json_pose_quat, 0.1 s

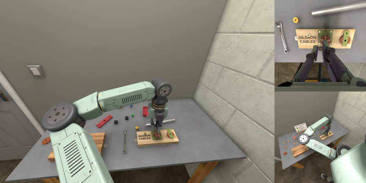R 606 -96 110, 0 0 -100, 8 -100 0, 13. Base. Camera 246 0 548, 86 0 -51, 0 -100 0
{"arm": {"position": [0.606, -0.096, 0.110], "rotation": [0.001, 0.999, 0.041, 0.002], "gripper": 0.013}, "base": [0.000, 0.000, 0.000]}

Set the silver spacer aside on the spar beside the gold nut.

{"arm": {"position": [0.594, -0.061, 0.091], "rotation": [0.000, 0.999, 0.041, 0.000], "gripper": 0.009}}
